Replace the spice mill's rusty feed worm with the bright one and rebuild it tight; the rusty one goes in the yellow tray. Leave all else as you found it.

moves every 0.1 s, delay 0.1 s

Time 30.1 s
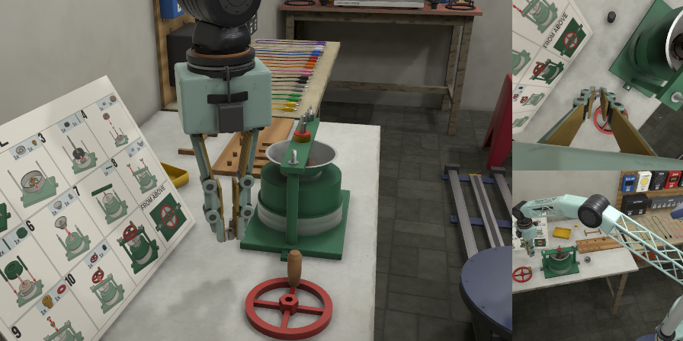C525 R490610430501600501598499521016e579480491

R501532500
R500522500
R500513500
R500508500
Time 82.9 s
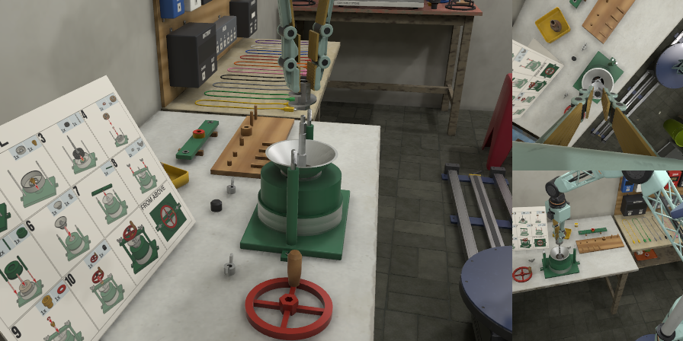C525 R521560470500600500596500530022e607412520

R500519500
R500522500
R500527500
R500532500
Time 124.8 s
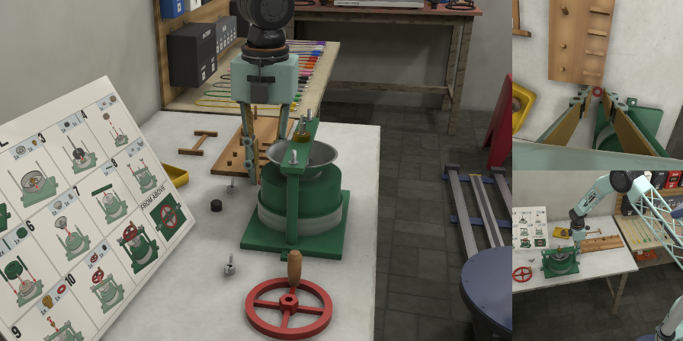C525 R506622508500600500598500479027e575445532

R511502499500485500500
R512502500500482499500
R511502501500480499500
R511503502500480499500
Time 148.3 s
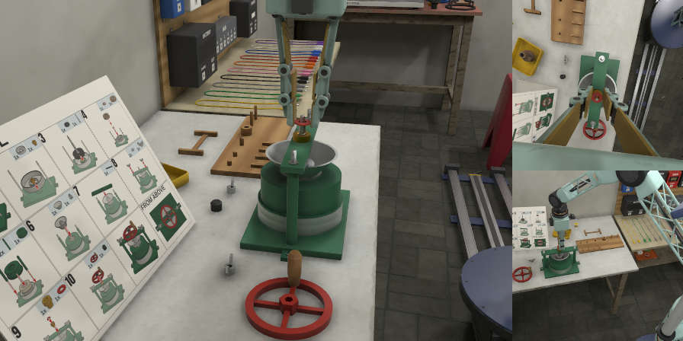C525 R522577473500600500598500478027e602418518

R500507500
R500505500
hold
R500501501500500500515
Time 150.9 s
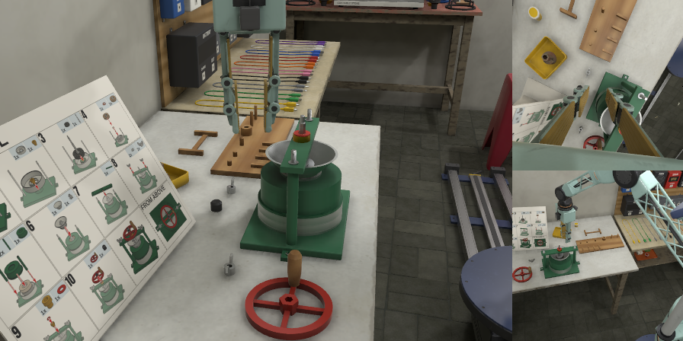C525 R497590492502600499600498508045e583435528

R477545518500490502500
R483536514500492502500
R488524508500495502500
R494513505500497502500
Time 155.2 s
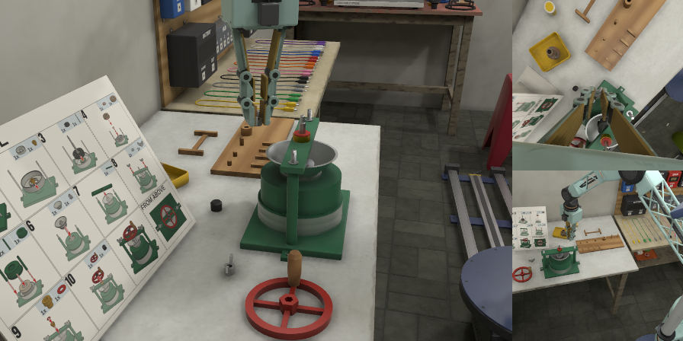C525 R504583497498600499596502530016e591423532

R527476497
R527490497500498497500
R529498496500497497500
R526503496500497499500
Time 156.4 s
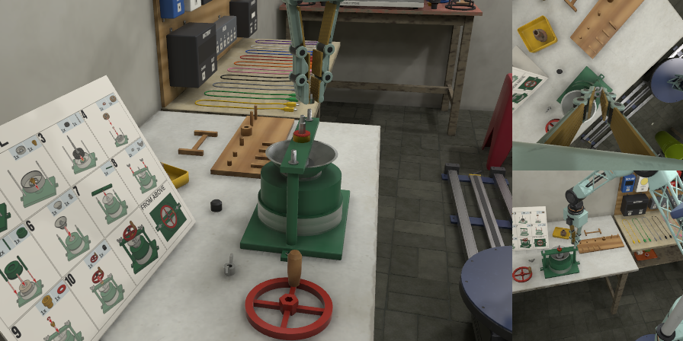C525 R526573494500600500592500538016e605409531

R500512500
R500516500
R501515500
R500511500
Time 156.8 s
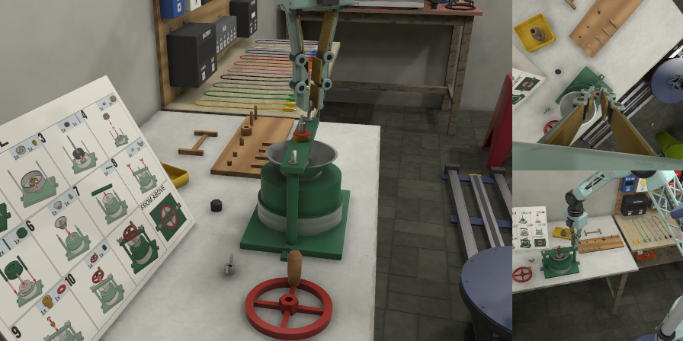C525 R526577494500600500592500538016e603411530

R500507500
R500503500
R500502500
hold
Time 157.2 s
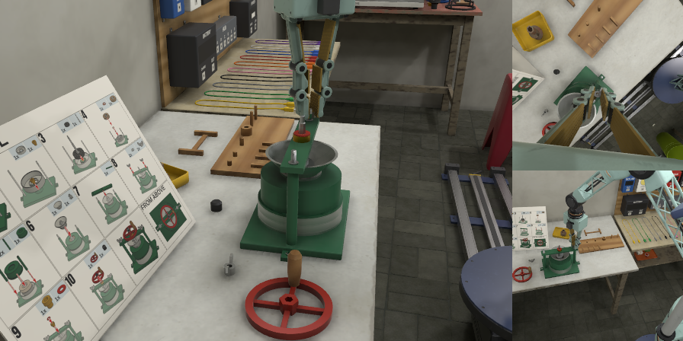C525 R526580494500600500593500538016e602412529

hold
R500502500500517500500
R500502500500534500500
R500502500500542500500
R500502500500540500534
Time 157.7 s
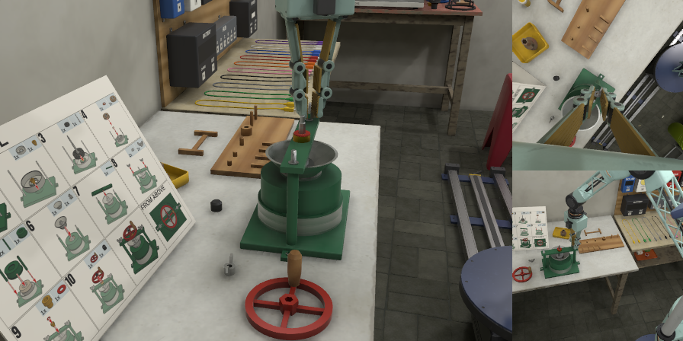C525 R526580494500600500599500516016e602412529

R500502500500525500500
R500502500500510500500
hold
hold
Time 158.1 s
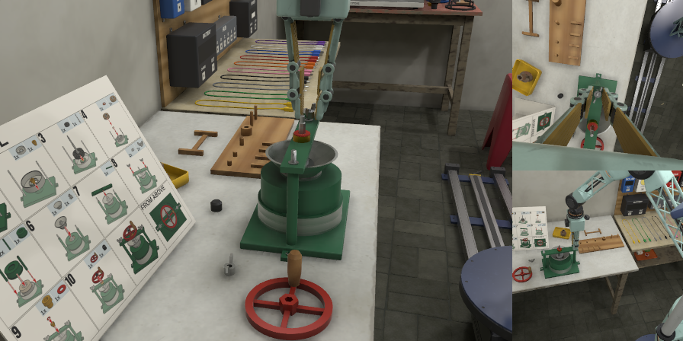C525 R526581494500600500598500478032e602412529

hold
R498500498
R492499491
R486499483
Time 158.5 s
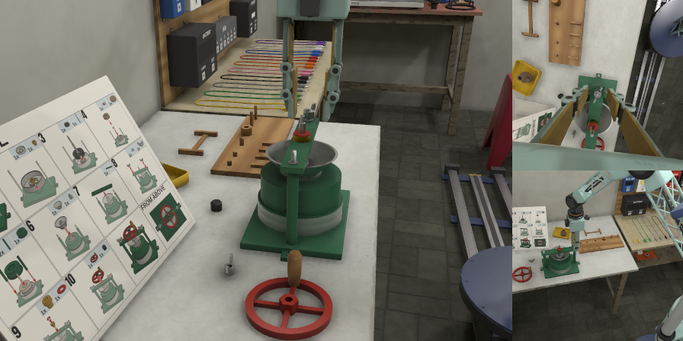C525 R526581493499600500598501478050e602413529

R485500484
R485500490
R481500499
R476501504
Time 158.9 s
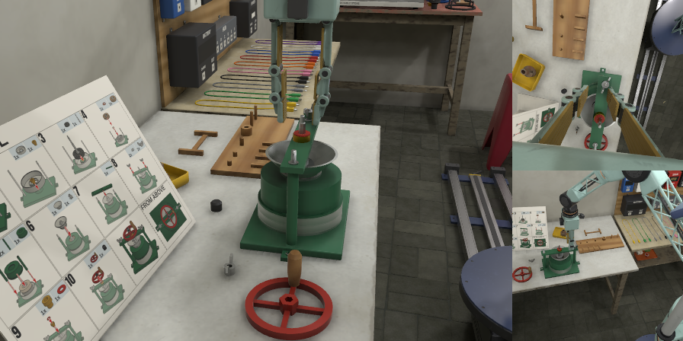C525 R520580488500600500598500478050e599417526

R480500508
R487500513
R500500528
R507500540
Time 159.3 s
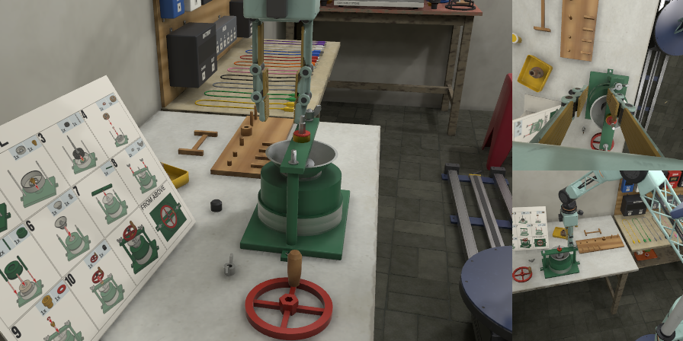C525 R513580491500600500598500478050e595420528

R511499534
R513499518
R520501503
R525500495
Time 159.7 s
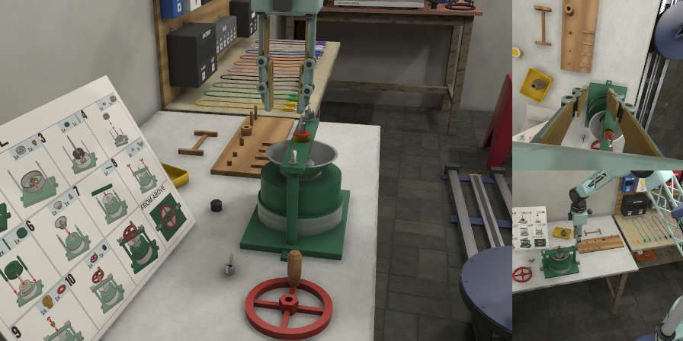C525 R516580503499600499597501478050e597415535

R521499491
R512499486
R501500473
R494501460
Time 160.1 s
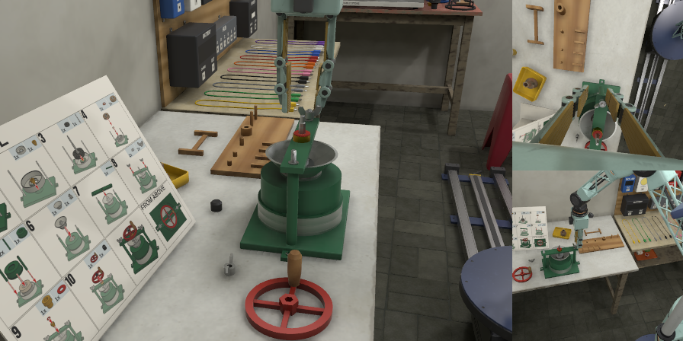C525 R524580499499600500597501478050e601412531

R489501466
R487501482500500499500
R480499498
R475500504
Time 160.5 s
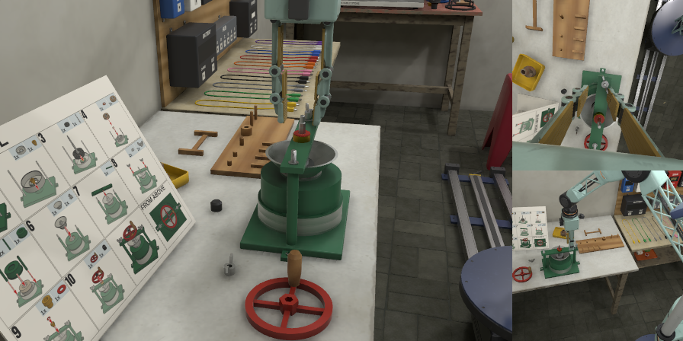C525 R520580488500600501598500478050e598418526

R478500509
R488500514
R499500528
R507500540
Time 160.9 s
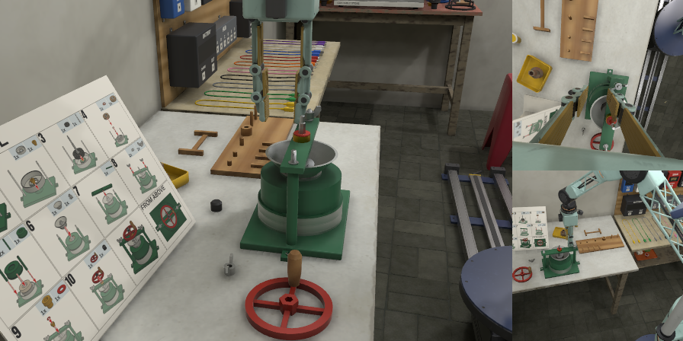C525 R513581491501600500598499478050e595420528

R511500534
R513499518
R519500502
R525500496
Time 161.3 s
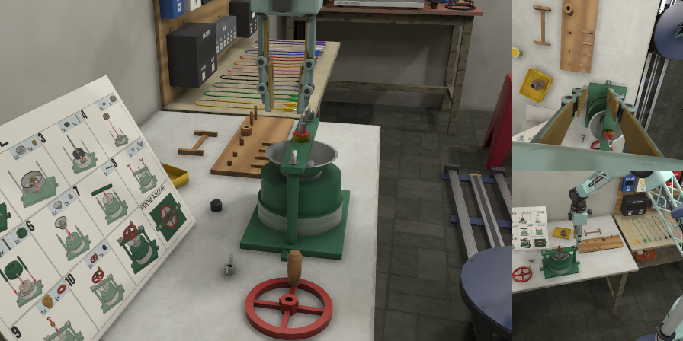C525 R516581503500600499597500478050e597415535

R521499491
R514499490
R505500493
hold
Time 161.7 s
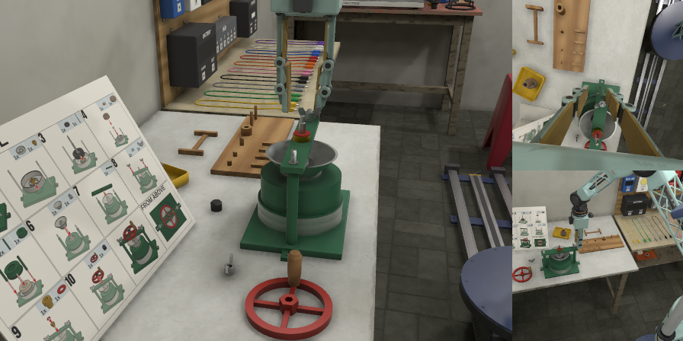C525 R524580501499600500598501478050e601412533

R500500499
hold
hold
hold
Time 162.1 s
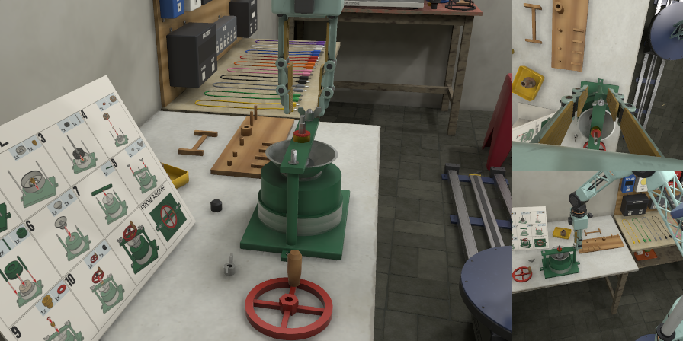C525 R524580500500600500598500478050e601412533

R496500479
R491500462
R488500464
R487500482
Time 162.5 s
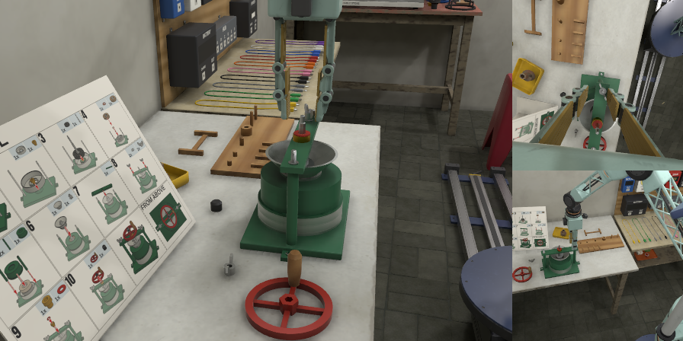C525 R522581490500600500598500478050e600414529

R481500497
R475501504
R478500509
R487500514
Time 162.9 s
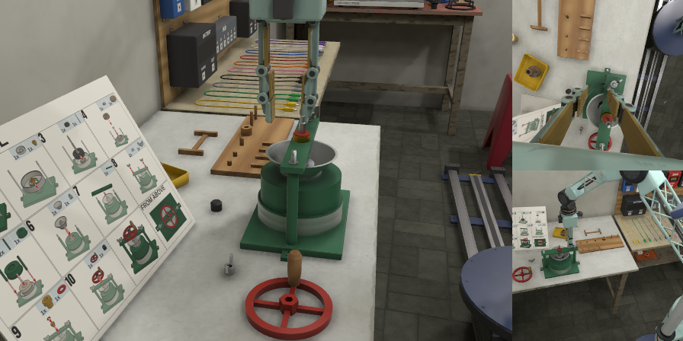C525 R513580490501600500598499478050e595420527

R499500528
R507500540
R512500534
R513499517
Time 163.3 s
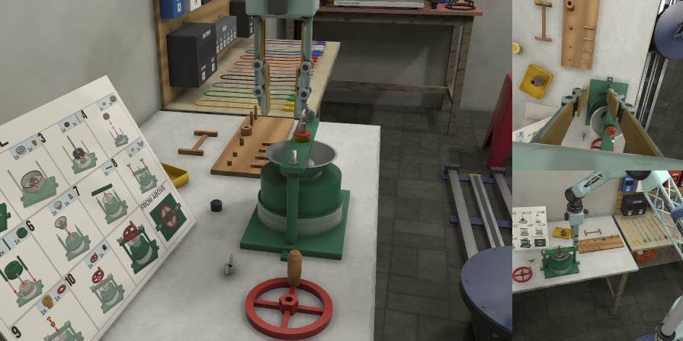C525 R515580502500600499597500478050e596416535

R519500502
R524500496
R521500491
R513499486
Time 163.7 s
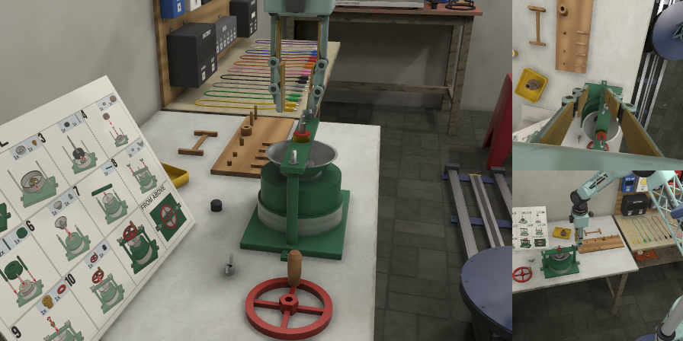C525 R523581502499600500598501478049e600412534

R501500472
R493500460
R489501465
R487501482
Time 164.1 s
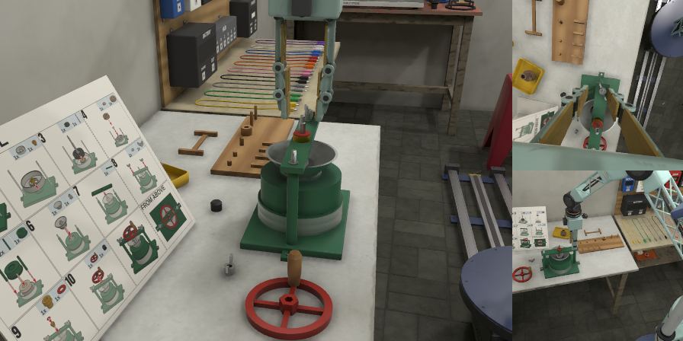C525 R522581489500600501598500478050e600416526

R481499498
R475500504
R478500509
R487500513
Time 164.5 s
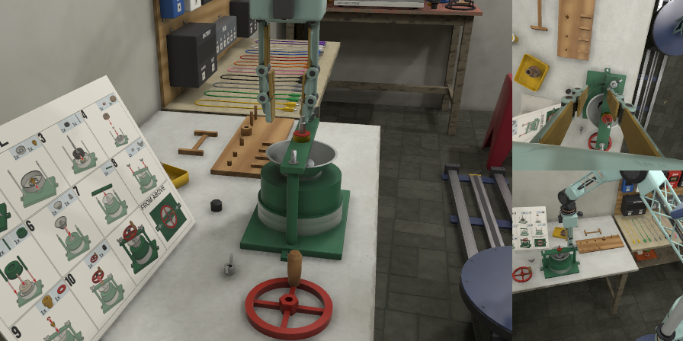C525 R513580490501600500598499478050e595420527

R499500527
R507500540
R511500535
R513499518
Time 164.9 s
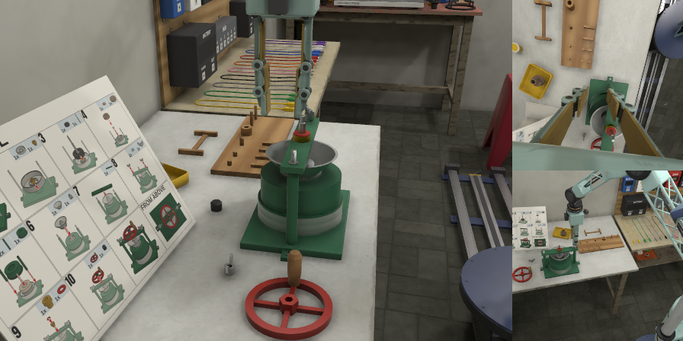C525 R515580502500600499597500477050e596416535

R519500502
R525500495
R521499491
R513499488
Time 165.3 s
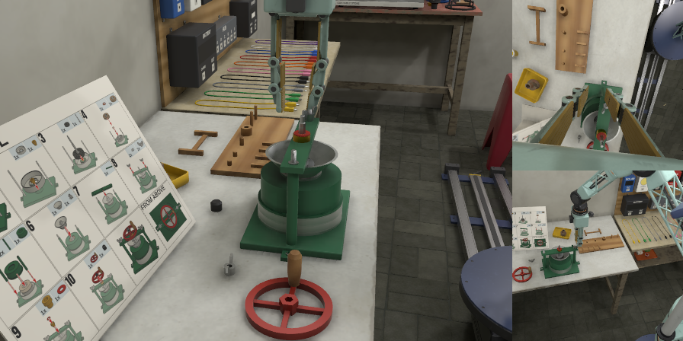C525 R523580502499600500598501478049e600412534

R503500483
R499501478
R503502483
R508503491
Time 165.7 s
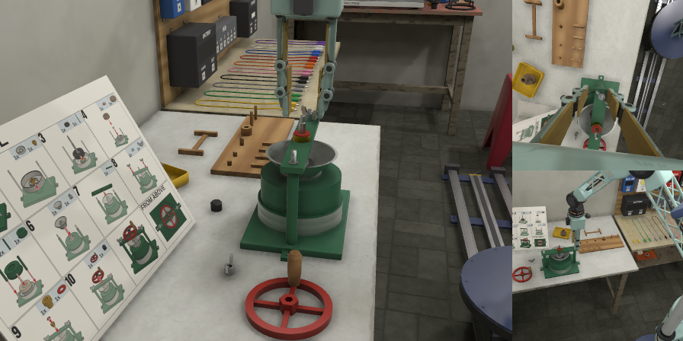C525 R524580495500600500598500478050e601413531

R508502498
hold
hold
hold
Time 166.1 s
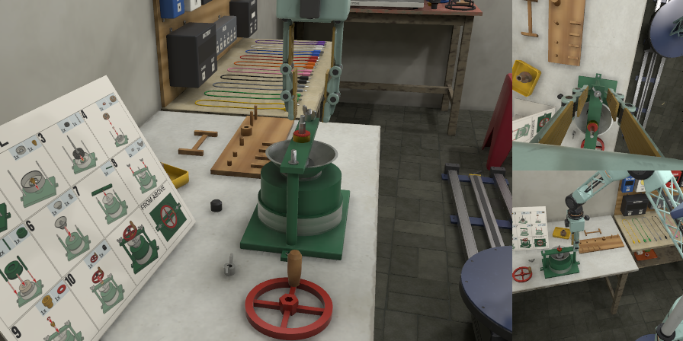C525 R526581494500600500598500478050e602413529

R500500500500500500460
R500500500500500500460
R500500500500500500460
R500500500500500500460
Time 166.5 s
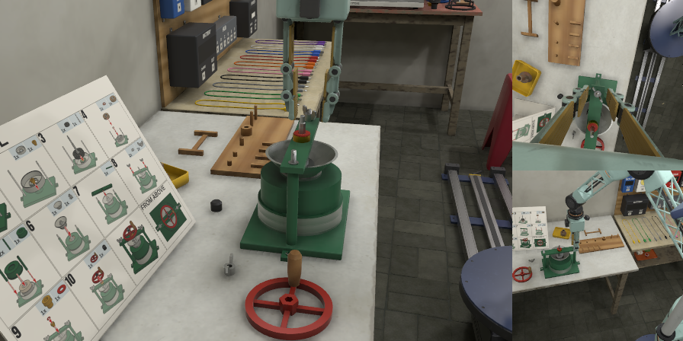C525 R526581494500600500598500478036e602413529

R500500500500500500464
hold
hold
hold
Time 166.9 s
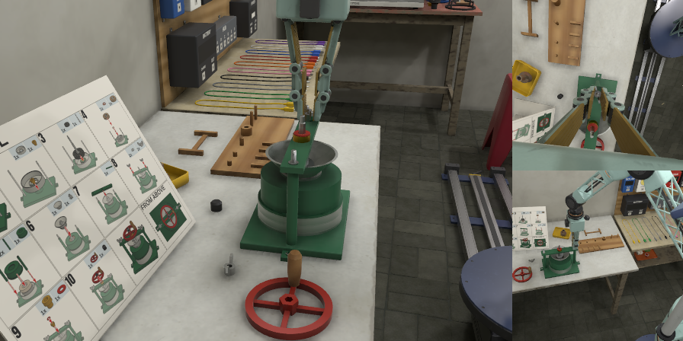C525 R526581494500600500598500478016e602413529

R500500500500509500500
R500500500500525500500
R500500500500538500500
R500500500500542500500
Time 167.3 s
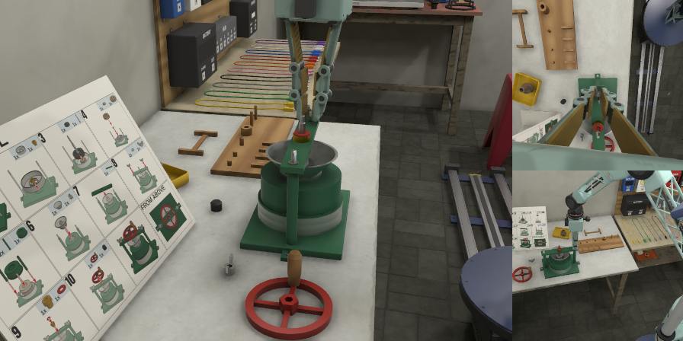C525 R526581494500600500590500457016e602413529

R499500500500543500500
R499500500500539500500
R499500500500525500500
hold
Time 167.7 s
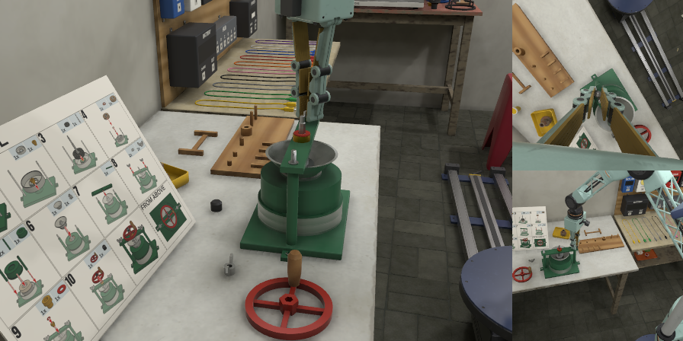C525 R526581494500600500555500417016e601413529

hold
R500500500500503501528
hold
hold
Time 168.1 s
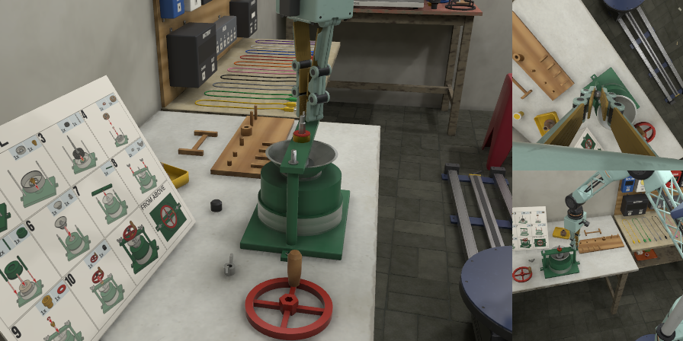C525 R526581494500600500553500415017e602413529

hold
R500499500500502500500
hold
hold
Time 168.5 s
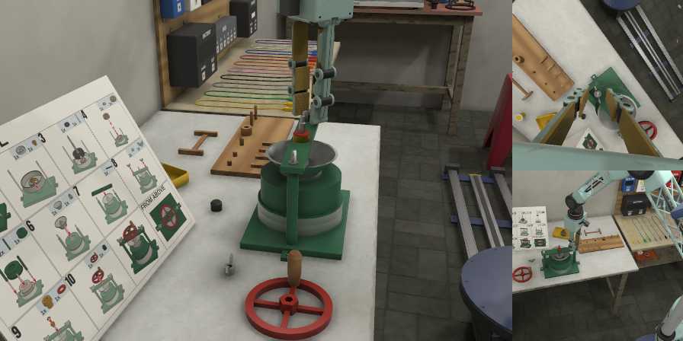C525 R526581494500600500550500414044e602413529

R500495500
R500485500
R500475500
R500469499
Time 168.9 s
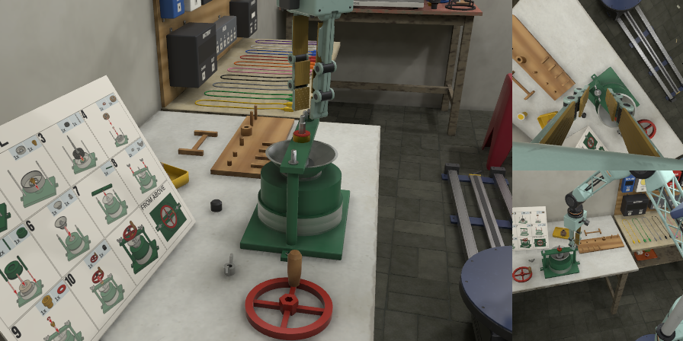C525 R526576494500600500550500414044e604410530

R498473496500499500500
R496482492500497500500
R490492483500493499500
R483496471500487499500
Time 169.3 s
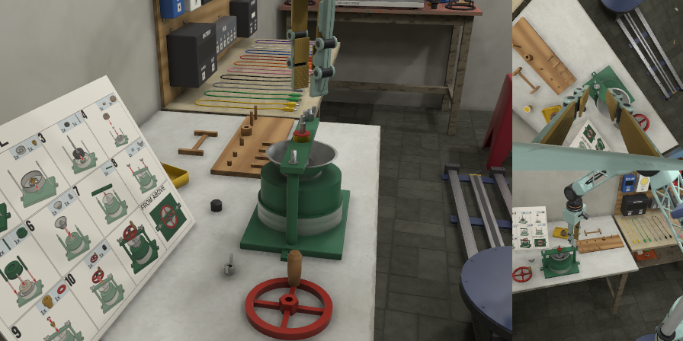C525 R524567490499600500555500416044e607408530

R478499461500483500500
R476501456500481500500
R475502454500480501500
R474504453500480501500
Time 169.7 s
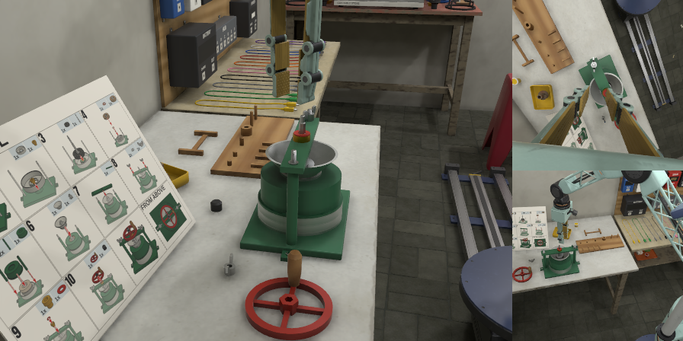C525 R516566476501600501572500431044e603415523

R474506453499480501500
R474509453498480501500
R476511458498480501500
R480510463498482501500
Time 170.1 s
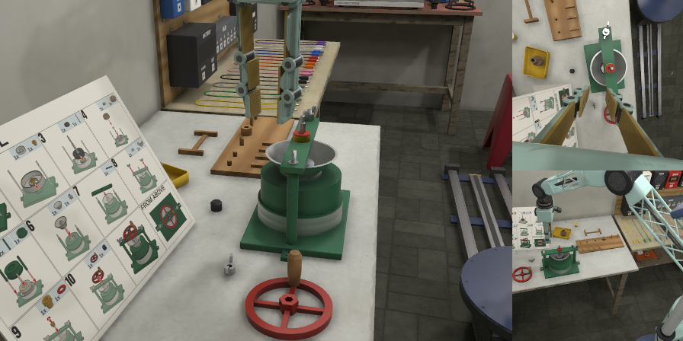C525 R505569457501600501589499454044e595429512

R484509471499486502500
R488508479499491502500
R490508482498493502500
R490511483498493501500
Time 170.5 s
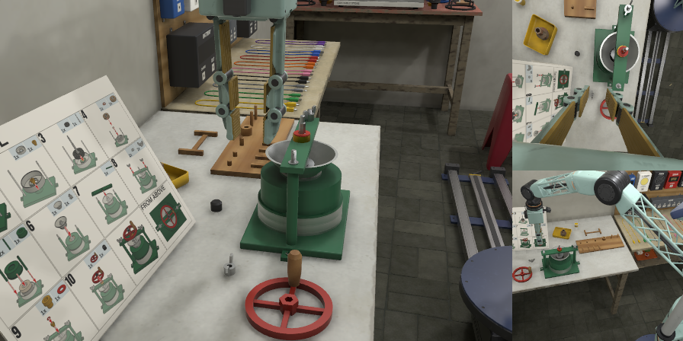C525 R498573444501600501596500473044e590444503

R491516484499492501500
R492522486499490501500
R493524489499490501500
R494524492499492501500
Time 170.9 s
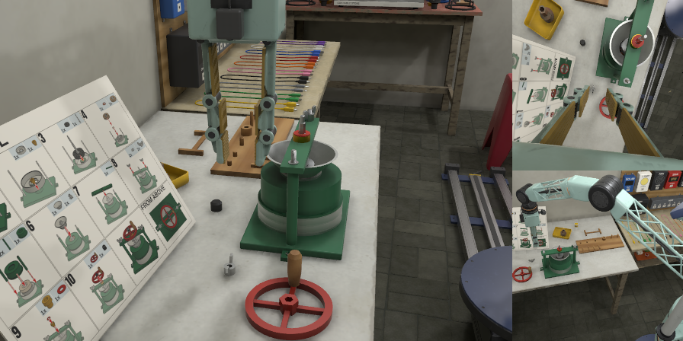C525 R495579439501600501599499484044e587451499

R495526491499491501500
R495530491499488501500
R494537488499485501500
R493543487499483501500
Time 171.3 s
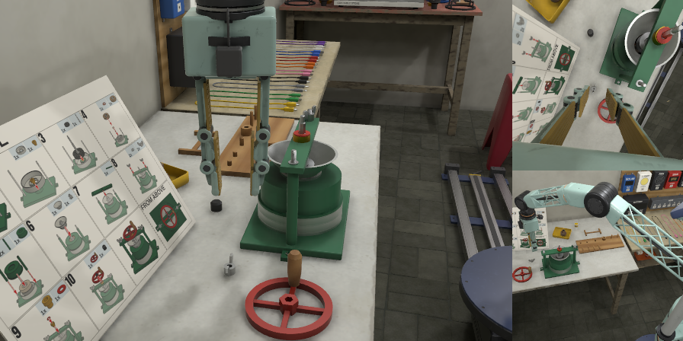C525 R493591435500600500600500500044e584460496

R493541487500485501500
R495530491500489501500
R497516494499493501500
R498508497
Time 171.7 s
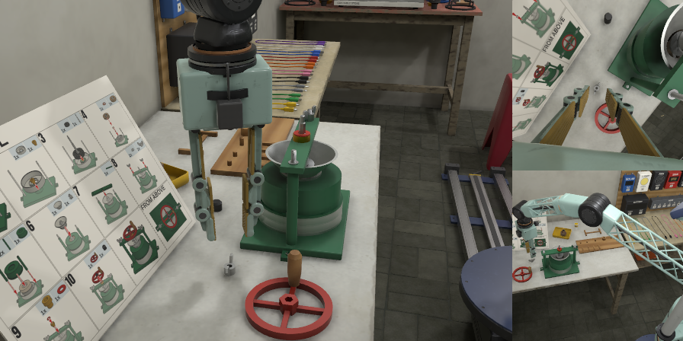C525 R491606431501600501598499519044e580475492

R499504498499499501500
hold
R500500500
hold
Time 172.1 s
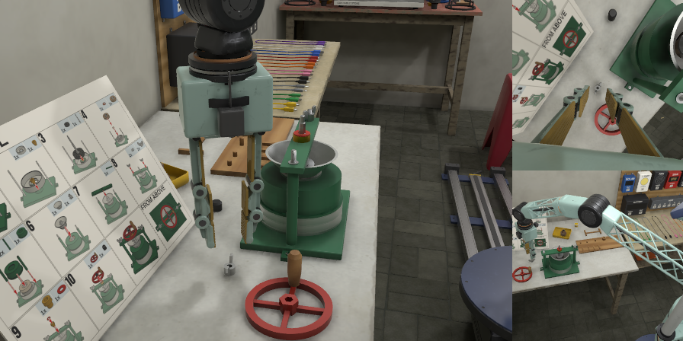C525 R490607430500600500598500521044e580476491

hold
R500505500
R500512500
R500522500
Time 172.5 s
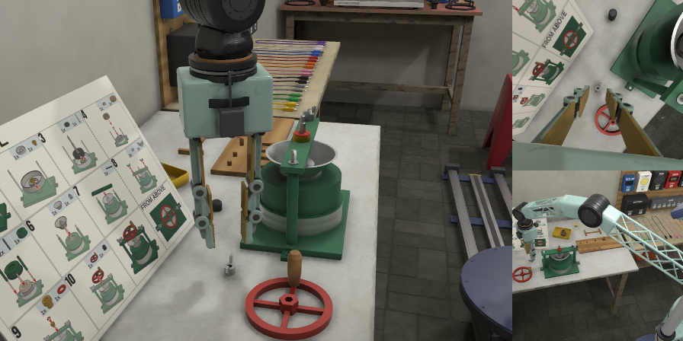C525 R490608430500600500598500521044e580476491

R500529500
R500529500
R500521500
R500511500
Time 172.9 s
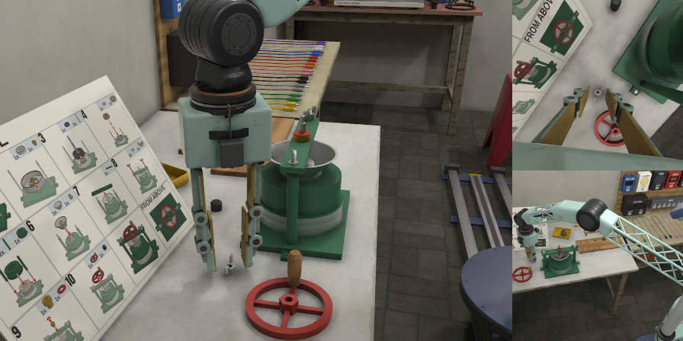C525 R490619430500600500598500521044e578483490

R500507500
hold
R500501500
hold
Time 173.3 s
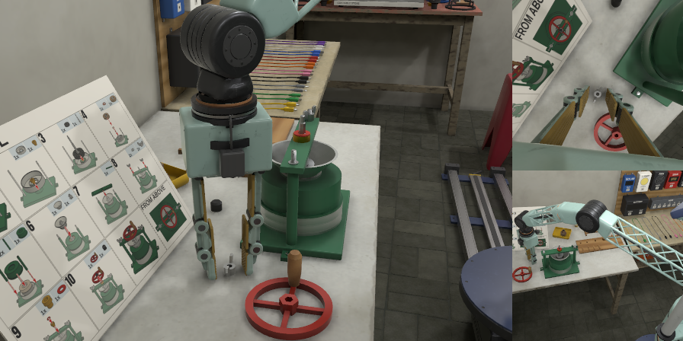C525 R490622430500600500598500521044e578485490

R500500500500500500460
R500500500500500500460
R500500500500500500460
R500500500500500500460
R500500500500500500470
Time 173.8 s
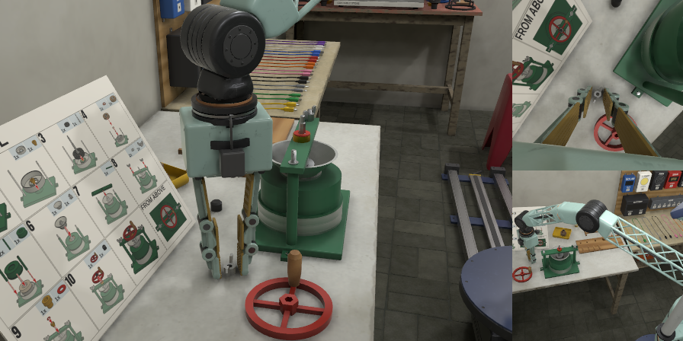C525 R490622430500600500598500521023e578485490

hold
hold
hold
R500491500
R500482500
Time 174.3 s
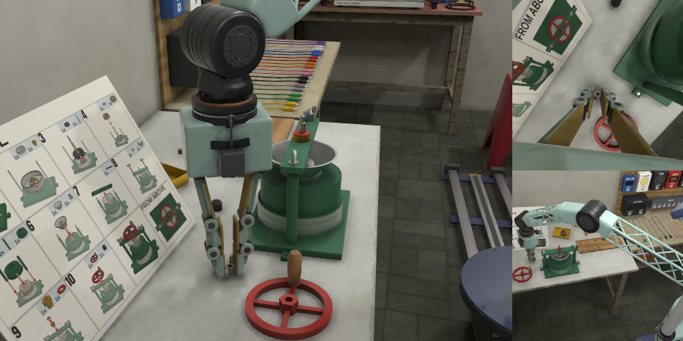C525 R490622430500600500598500521016e578485490

R500472500
R500471500
R500468500
R501465501
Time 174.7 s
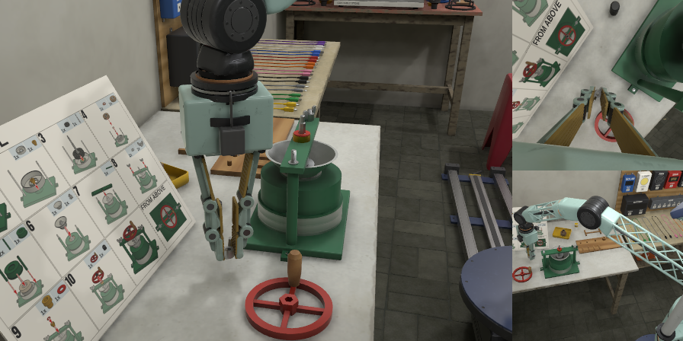C525 R490612430499600500598501521016e580478491

R506461503500498499500
R512454507500496499500
R516450510501495499500
R518451512501495499500
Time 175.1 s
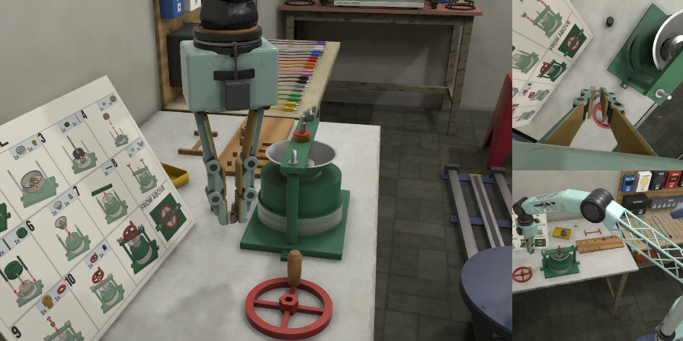C525 R492596432499600499597501524016e583466494

R520455513501494499500
R520458513501494499500
R520469513501496498500
R520483513502497498500
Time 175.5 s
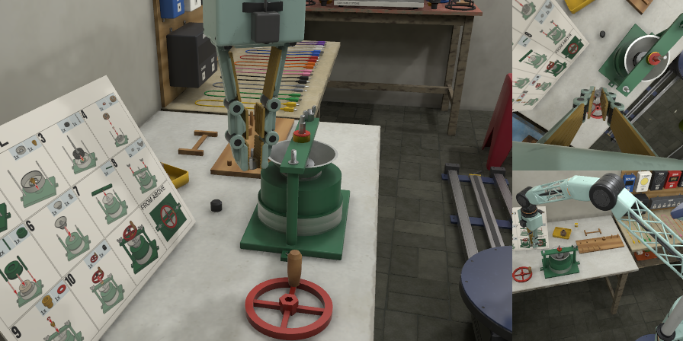C525 R500577437498600499595502531016e591445499

R523495515501497498500
R526500517501496499500
R523501515
R517502511501498499500
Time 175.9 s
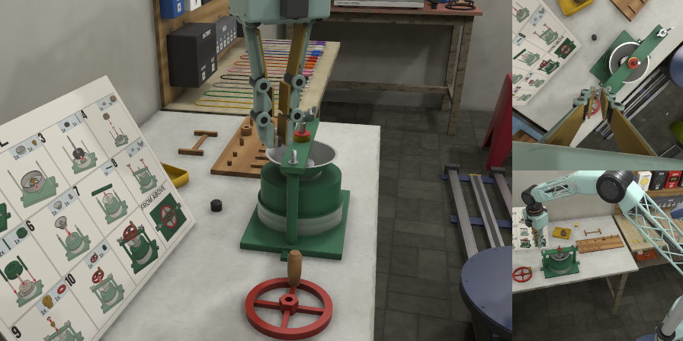C525 R510573443499600499593501536016e597434503

R510502506
R505501503
R502500501
hold
